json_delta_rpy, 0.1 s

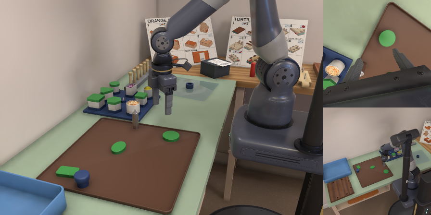R 407 133 112, 0 0 -100, -74 67 -1, 76. Base. Camera 112 972 537, 30 -85 -44, -94 -33 0

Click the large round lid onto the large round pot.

{"arm": {"position": {"x": -10.5, "y": 4.1, "z": -11.9}, "rotation": {"roll": -0.1, "pitch": 0.0, "yaw": 0.5}, "grip": 0.70}}
